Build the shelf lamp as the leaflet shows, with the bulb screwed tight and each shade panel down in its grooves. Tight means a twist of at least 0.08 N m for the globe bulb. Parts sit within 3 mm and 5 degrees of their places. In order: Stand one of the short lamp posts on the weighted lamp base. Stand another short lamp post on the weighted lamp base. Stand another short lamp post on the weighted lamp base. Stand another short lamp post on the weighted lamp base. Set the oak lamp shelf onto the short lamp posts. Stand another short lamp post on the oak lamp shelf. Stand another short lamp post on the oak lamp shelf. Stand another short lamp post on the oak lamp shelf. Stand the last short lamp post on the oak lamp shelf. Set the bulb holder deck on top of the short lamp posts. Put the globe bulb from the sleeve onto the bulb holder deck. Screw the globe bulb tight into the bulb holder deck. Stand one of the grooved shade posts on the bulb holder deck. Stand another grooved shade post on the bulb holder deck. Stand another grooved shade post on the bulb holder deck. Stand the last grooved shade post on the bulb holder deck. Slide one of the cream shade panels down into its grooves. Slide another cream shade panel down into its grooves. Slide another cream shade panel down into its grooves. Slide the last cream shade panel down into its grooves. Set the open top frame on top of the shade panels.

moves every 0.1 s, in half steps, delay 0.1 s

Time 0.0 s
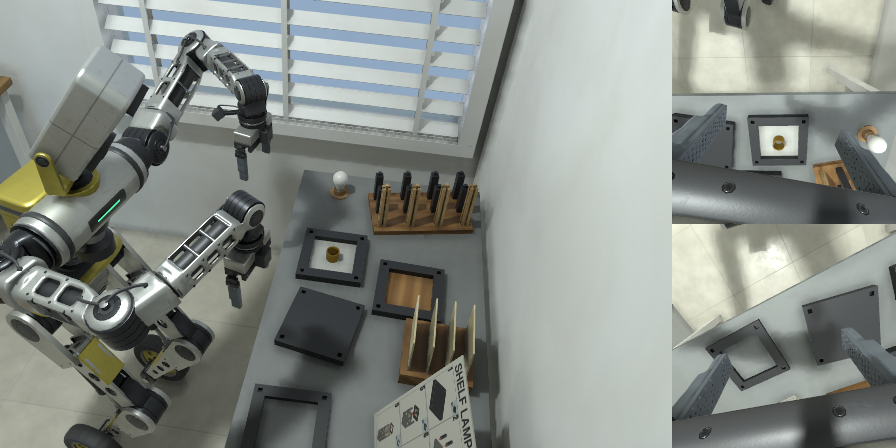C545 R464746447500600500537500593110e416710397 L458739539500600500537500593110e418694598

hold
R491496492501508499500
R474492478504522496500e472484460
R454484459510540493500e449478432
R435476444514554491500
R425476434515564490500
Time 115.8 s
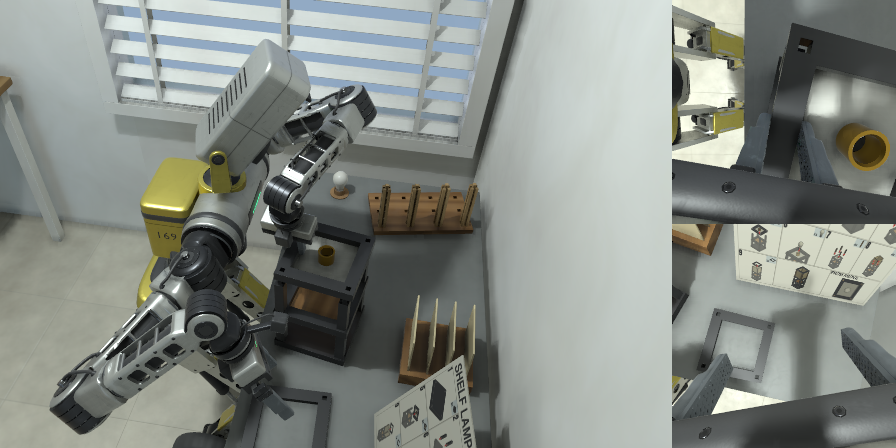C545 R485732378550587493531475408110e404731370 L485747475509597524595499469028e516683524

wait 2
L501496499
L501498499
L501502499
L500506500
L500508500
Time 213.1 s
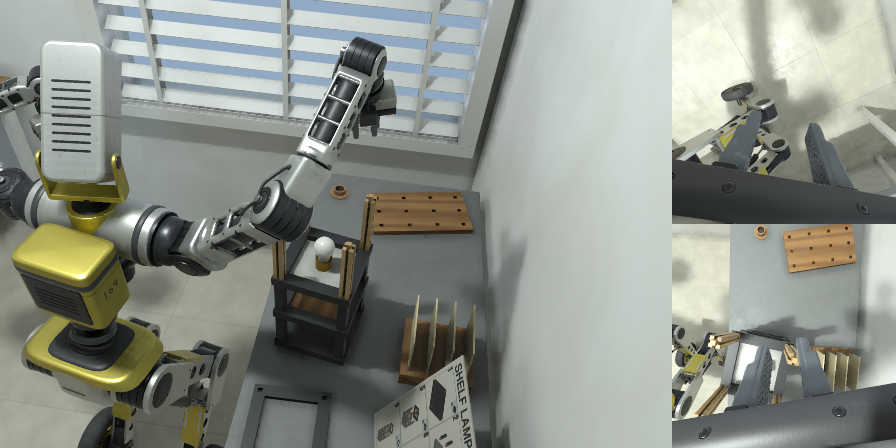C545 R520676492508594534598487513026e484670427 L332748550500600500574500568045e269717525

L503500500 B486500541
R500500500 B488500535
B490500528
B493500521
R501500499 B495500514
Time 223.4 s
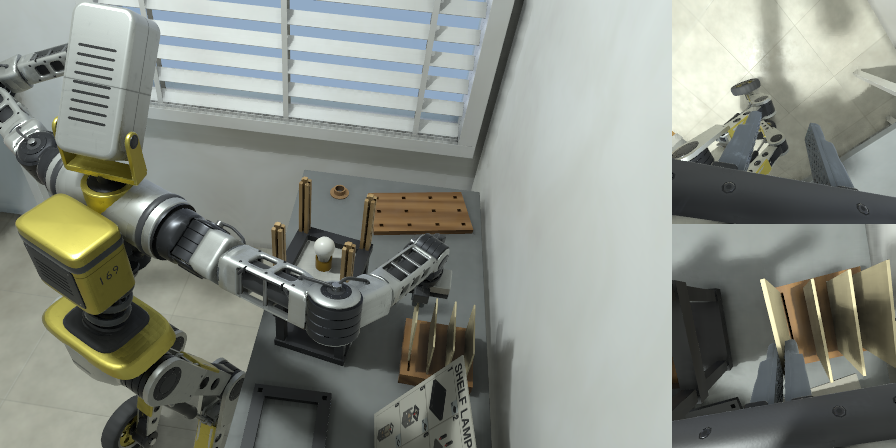C545 R555756451506598520598498481005e505687388 L372727556499600499590501544045e304695548

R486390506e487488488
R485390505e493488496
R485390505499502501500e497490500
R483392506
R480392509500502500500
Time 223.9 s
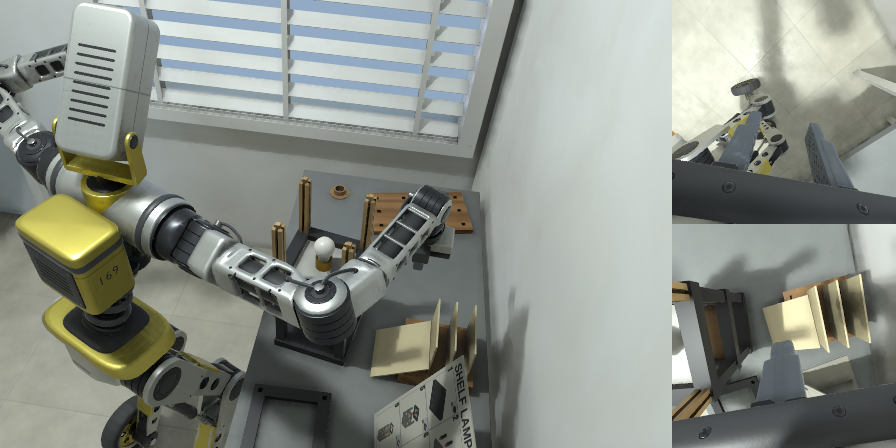C545 R551726453506598520598498479000e503684386 L372727556499600499590501544045e304695548

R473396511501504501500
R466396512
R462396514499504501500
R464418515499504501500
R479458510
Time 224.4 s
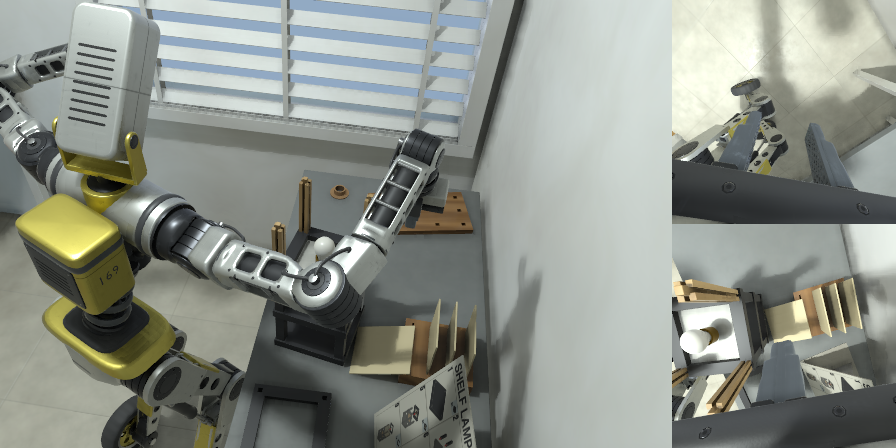C545 R543701455506598520597499476000e503678389 L372727556499600500590501544045e304695548

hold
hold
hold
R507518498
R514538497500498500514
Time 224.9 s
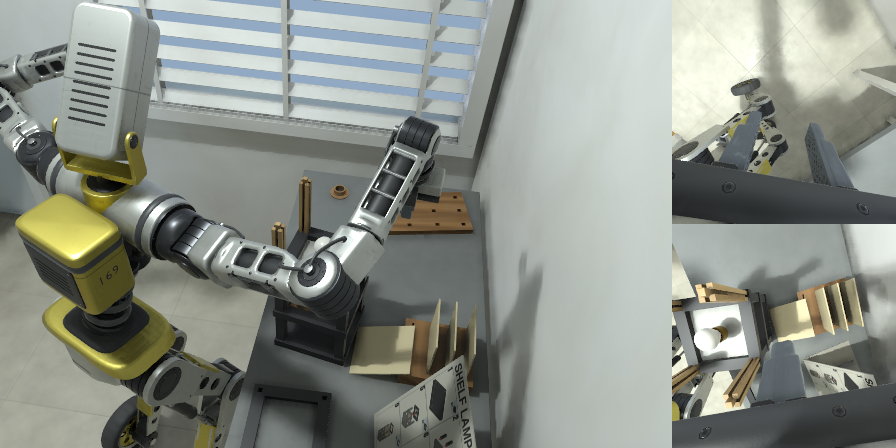C545 R542700456506598520597499476000e503675390 L372727556500600499590501544045e304695548

R524564492500498500508
R532582489500498500496
R535592489
R535596489499498499504
R535596489499496499500
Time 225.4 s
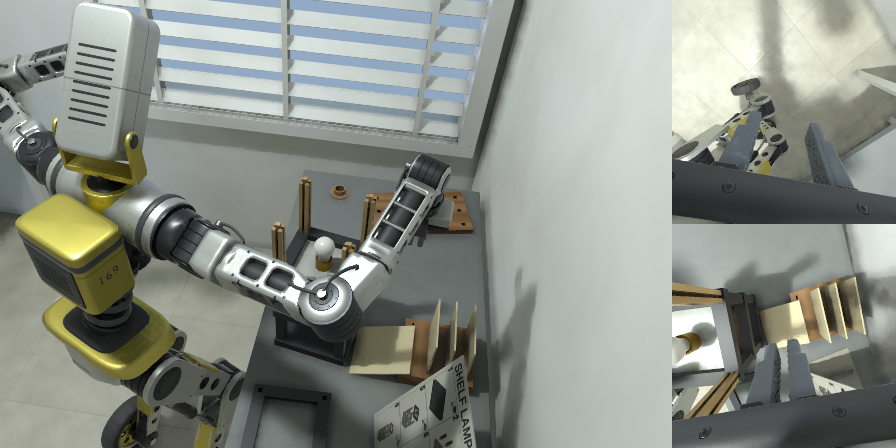C545 R550721454505598520597499477013e505687388 L372727556500600499590501544045e304695548

R535594489500496500504
R538594489501498499500
R536596488500498497503
R535596489
R535594489500498500504
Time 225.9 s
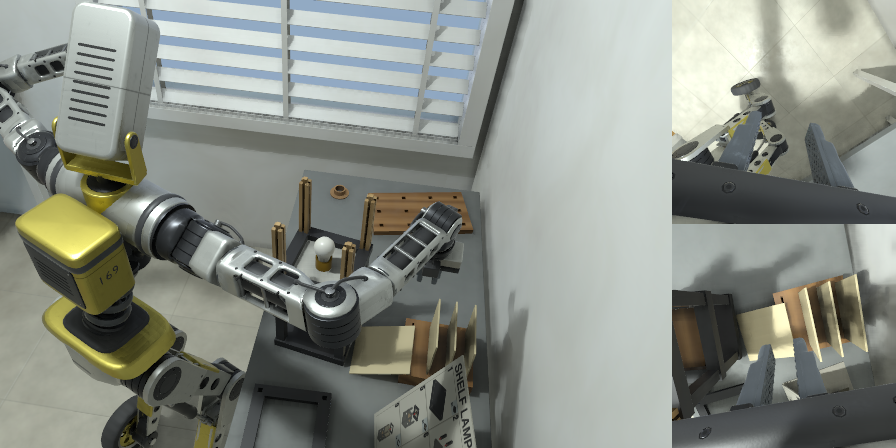C545 R559744451505598520598499480020e506689388 L372727556500600499590501544045e304695548

R535592489500498500500
R535588489501498499500
R527570492500498497500
R518550495
R508526497
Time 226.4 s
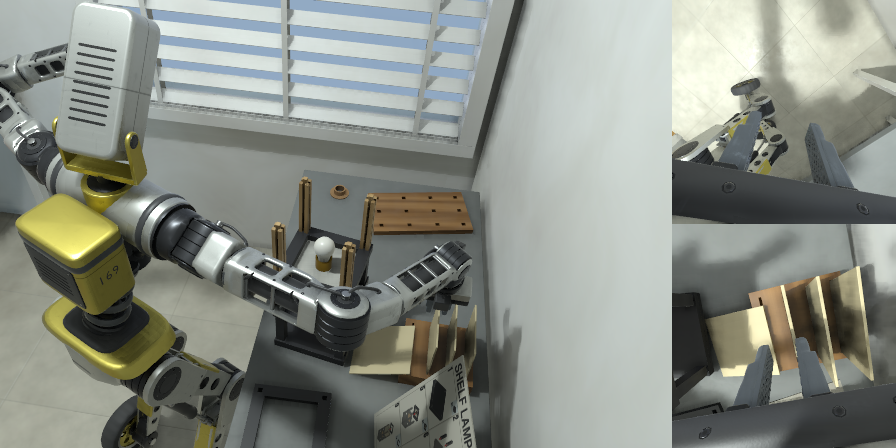C545 R567766449505598520598498482024e510697392 L372727556499600499590501544045e304695548

R504508498500500500505
hold
hold
R500498500500500500497
hold
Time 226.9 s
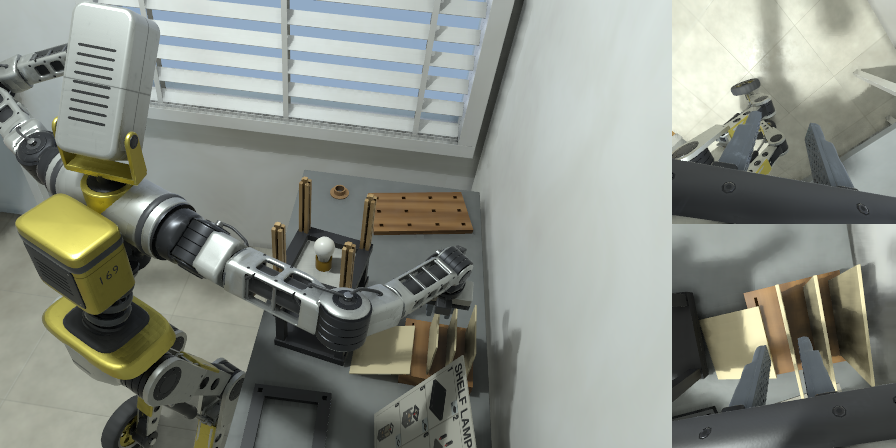C545 R568768449505598520598498482026e510699393 L372727556499600499590501544045e304695548

hold
hold
R503516494
R505534489
R507552490
R505558491
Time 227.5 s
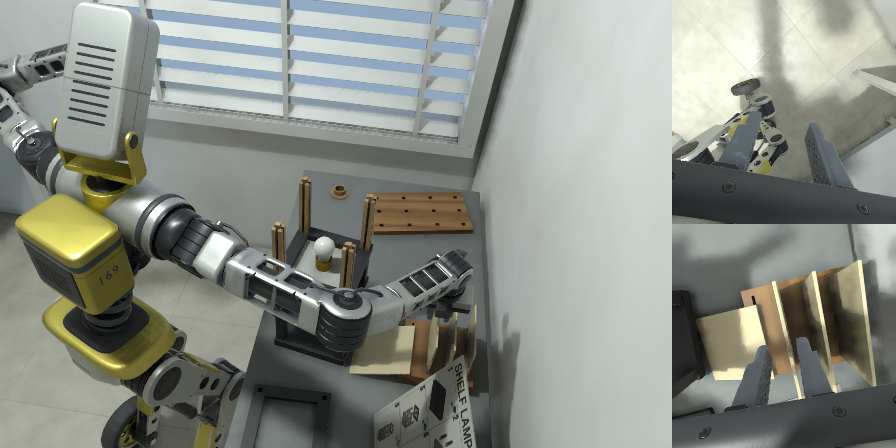C545 R569773447505598520598498482026e511701394 L372727556499600499590501544045e304695548

R501554496
R501540499
R500522500
hold
hold
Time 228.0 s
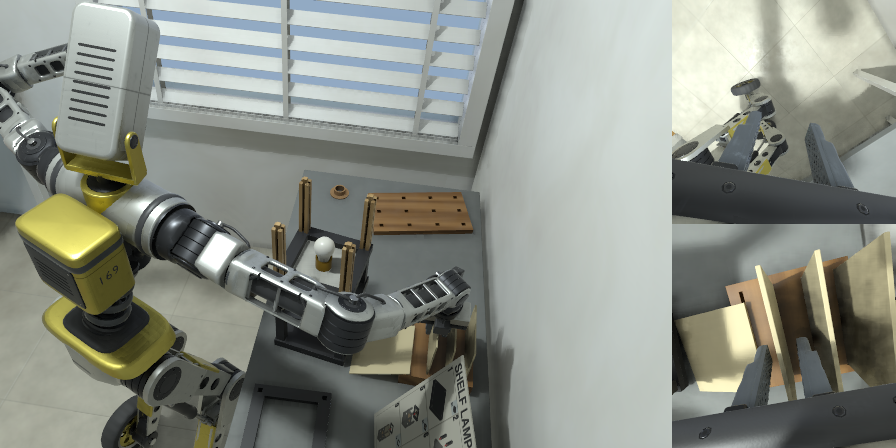C545 R569783446505598520598499482026e512705395 L372727556499600499590501544045e304695548

R500498500500500500474
hold
hold
hold
hold
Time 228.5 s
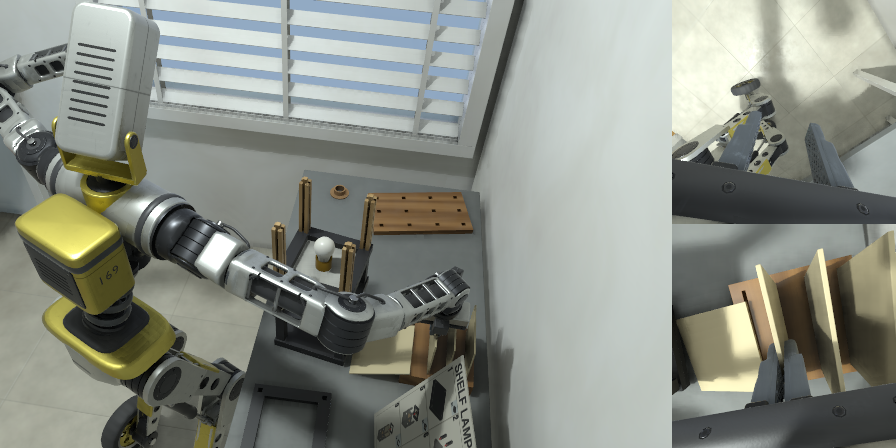C545 R569783447504598520598499482003e512705395 L372727556499600499590501544045e304695548

hold
R503480500
R503460500
R503440500
R501430499
R493416502
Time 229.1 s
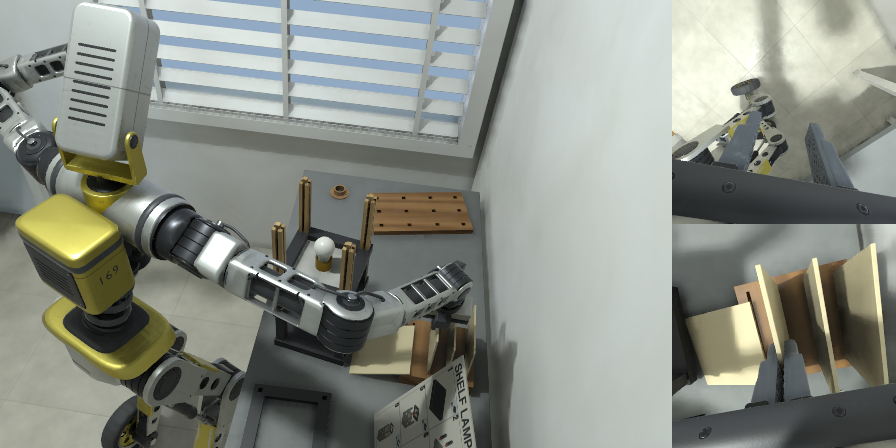C545 R569776447504598520598500482003e511702394 L372727556499600499590501544045e304695548

R480408506
R473400511500502500500
R471396511
R472394509
R472394509
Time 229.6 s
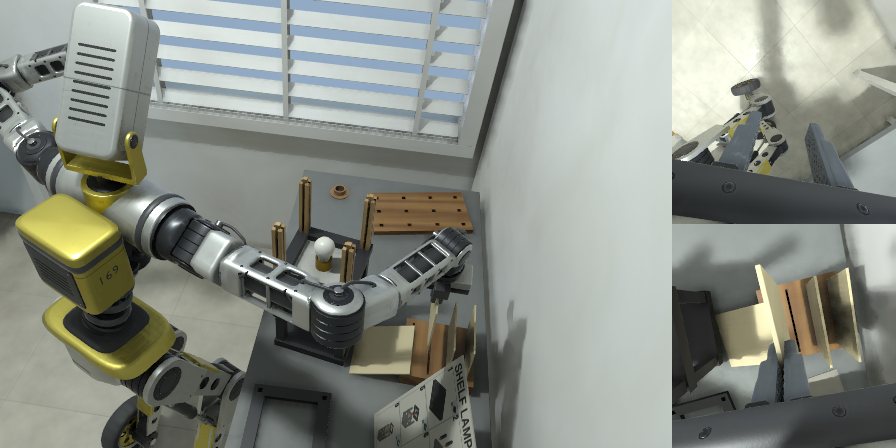C545 R563749448506598520598498481003e506690389 L372727556499600499590501544045e304695548

R472396509501502501500
R472396509e499498499
R473396511
R473398511500502500500e509496514
R472400509e499462513
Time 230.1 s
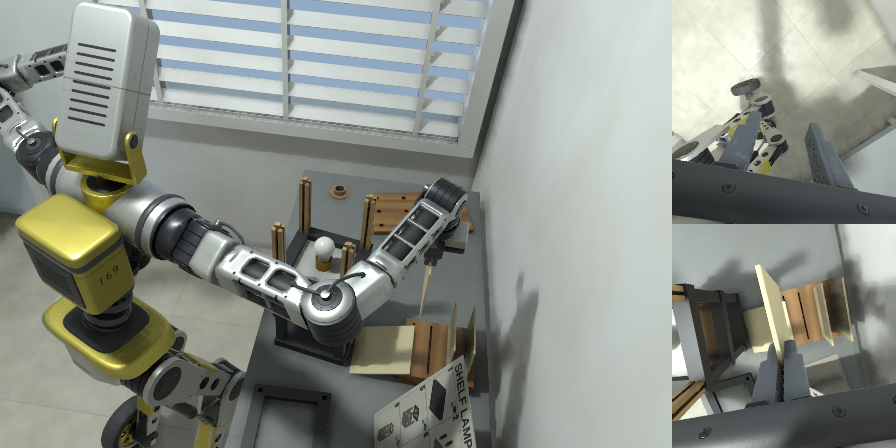C545 R556721451506598520598498480003e506688389 L372727556499600499590501544045e304695548

R466398512
R461398515500502500500
R452402518
R447408521501502499500
R440412523503502500500e462428508
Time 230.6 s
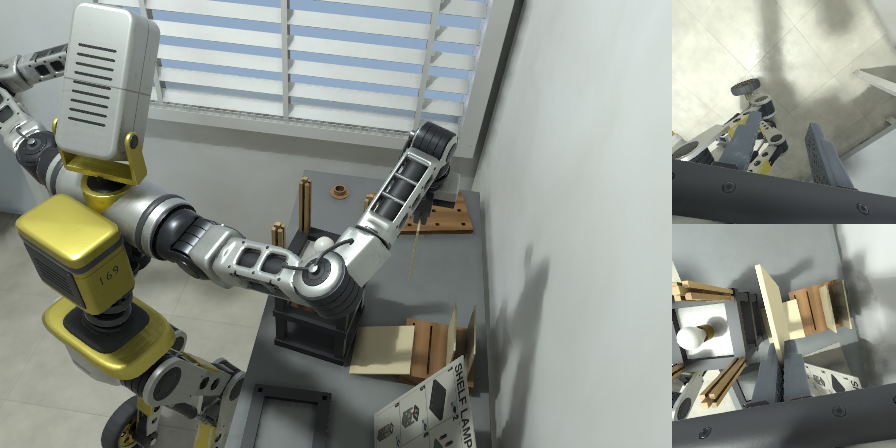C545 R545694454506598519598498478003e502670392 L372727556499600500590501544045e305695548

R433420524501504501500e458428510
R426426526
R420434529500504500500
R416440531500504500500
R412446532501504501500
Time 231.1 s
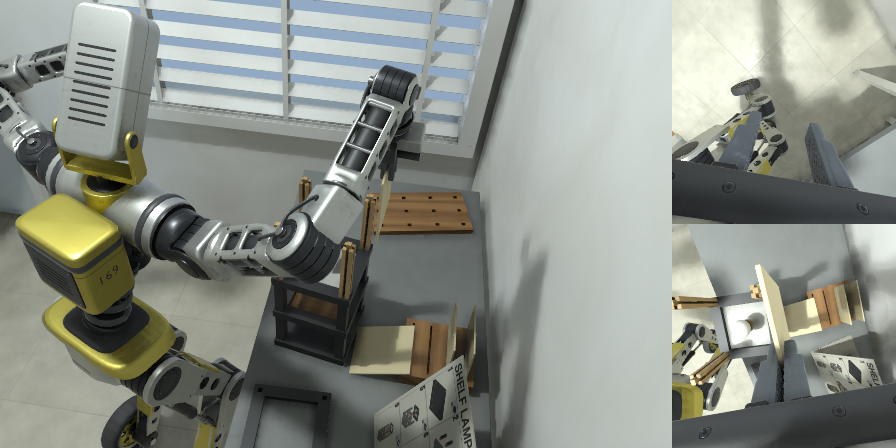C545 R526674461507598520597498475003e491654395 L372727556499600499590501544045e304695548

R409454532501506501500
R405472534e471472508
R402490537500504500500e475478504
R405514537501506501500
R409534535501506501500e486492498
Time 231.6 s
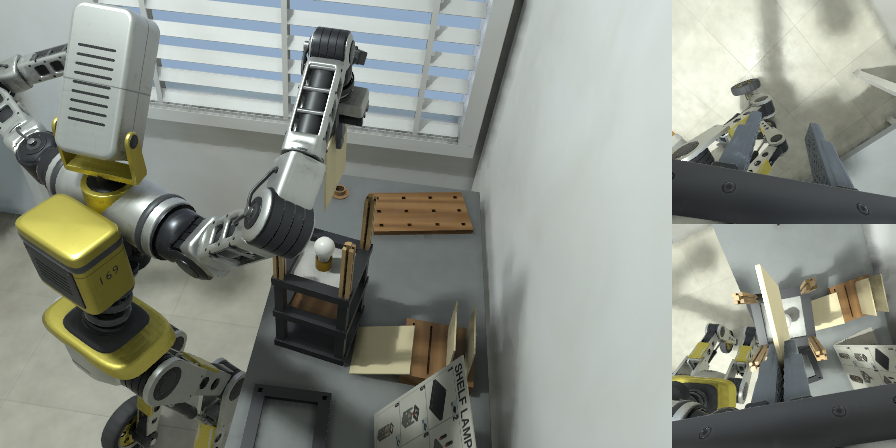C545 R503667469508598520596498471003e484648397 L372727556499600499590501544045e304695548

R420544529e501502501
R437546523501502501500e511506503
R464540512e514510500
R487530505
R500516500
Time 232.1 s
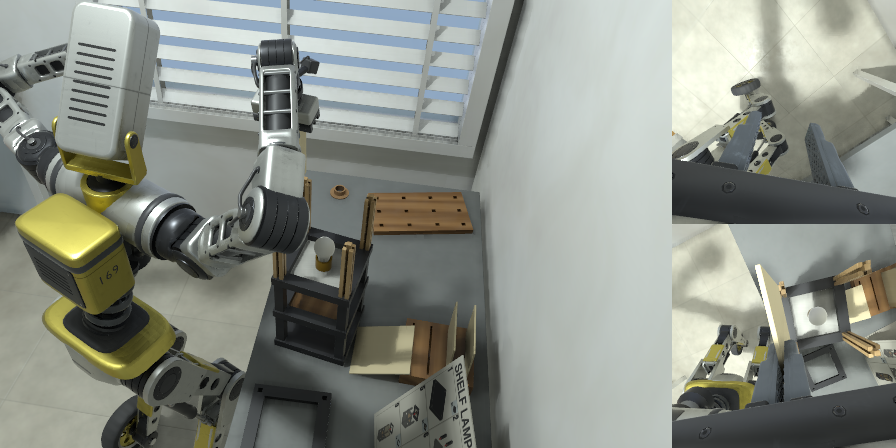C545 R484678475508598520595499468003e484648396 L372727556499600499590501544045e304695548

R501506501500500500500
R500500500
hold
R501498499
R503498497499500501500
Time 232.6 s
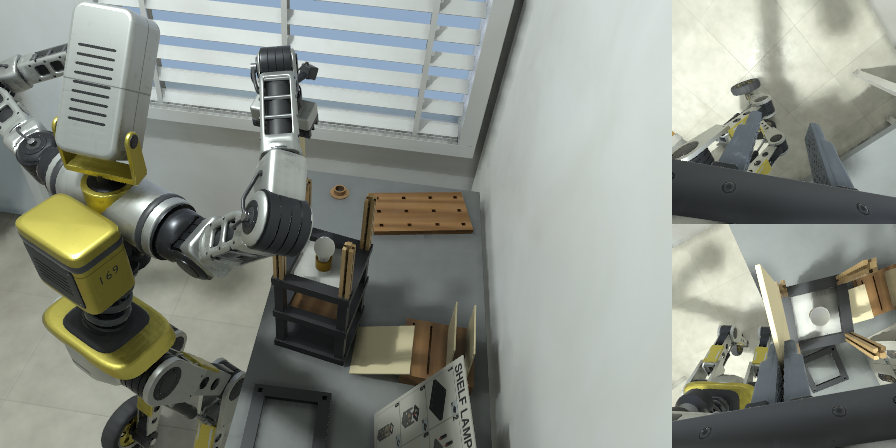C545 R484679475508598520595499468003e484648396 L372727556499600499590501544045e304695548

R507498496
R506498497499500501500
hold
hold
hold
R500504500
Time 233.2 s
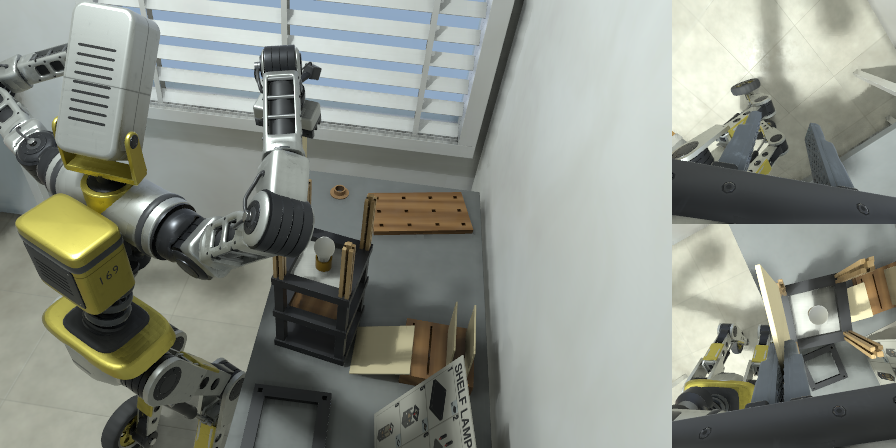C545 R485679475507598519595500468003e485648396 L372727556499600499590501544045e304695548

R500510500
R500512500
R500510500
R499512499
R500498500499500501500
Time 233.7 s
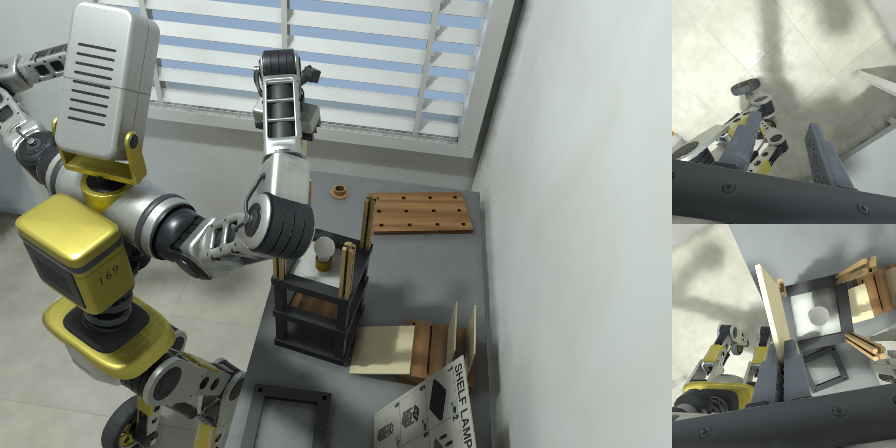C545 R485680475508598521595499468003e485649395 L372727556500600499590501544045e304695548

hold
hold
R500500500
hold
hold
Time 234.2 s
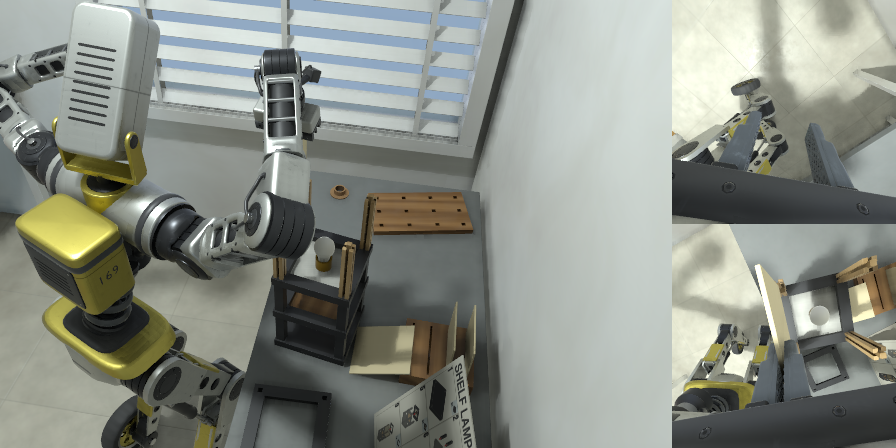C545 R485680475507598519595500468003e485649396 L372727556499600499590501544045e304695548

R500494500
R499488499
hold
R500496500
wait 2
R500500500499500501500
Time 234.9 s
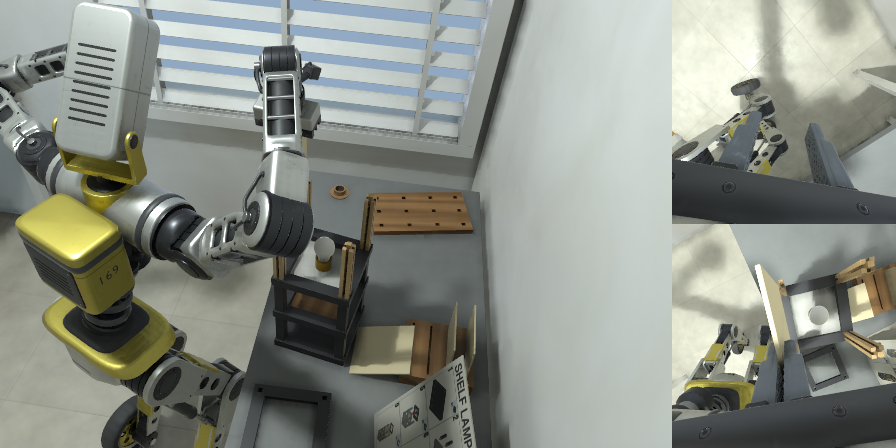C545 R485679475507598520595500468003e485648396 L372727556499600499590501544045e304695548

R499504499
R499510499
R499512499
R500512500
R500500500
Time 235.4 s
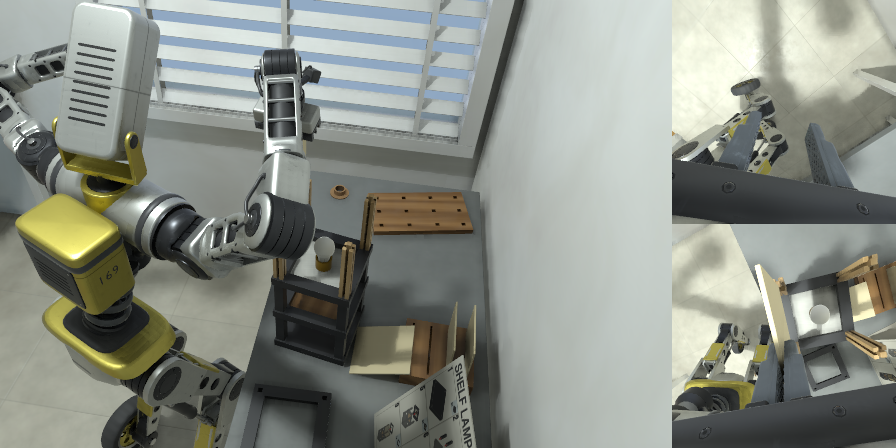C545 R485680475507598520595500468003e485649396 L372727556499600499590501544045e304695548

hold
hold
hold
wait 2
R500494500
R501488499
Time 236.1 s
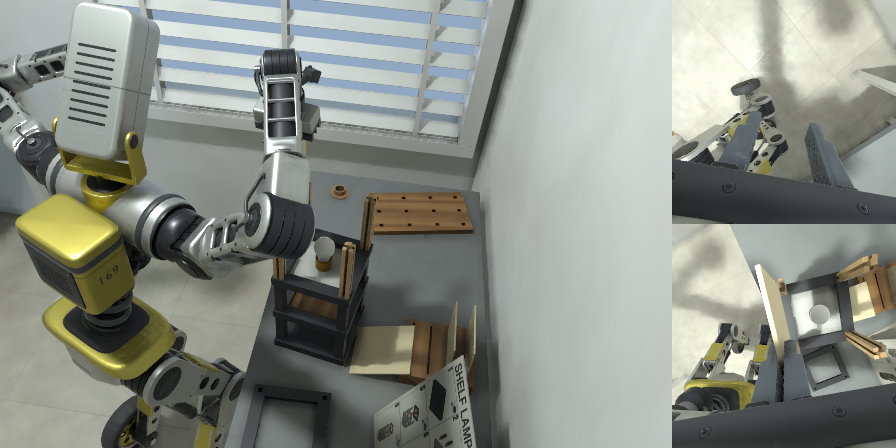C545 R485680475506598519595500468003e485649396 L372727556499600499590501544045e304695548

R500490500
hold
hold
hold
R500502497
R500506497
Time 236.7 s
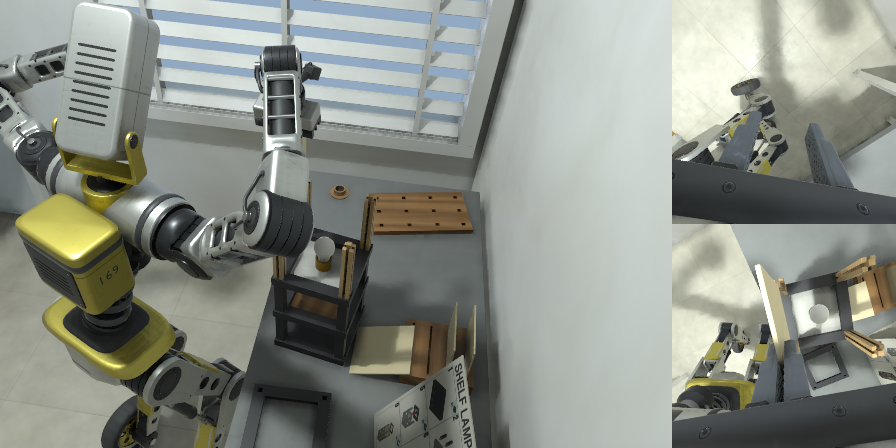C545 R485679475506598519595500468003e485648396 L372727556499600499590501544045e304695548

R500510497499500499500
R499512499
R499510499
R500510500
R500512500
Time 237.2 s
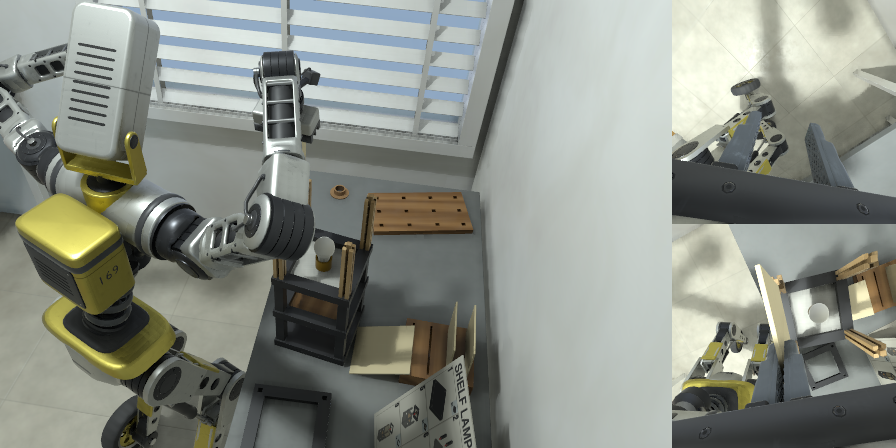C545 R485682474507598518595499468003e485649395 L372727556499600499590501544045e304695548

R500512500
R500510500
R500510500
R500510500
R500506500
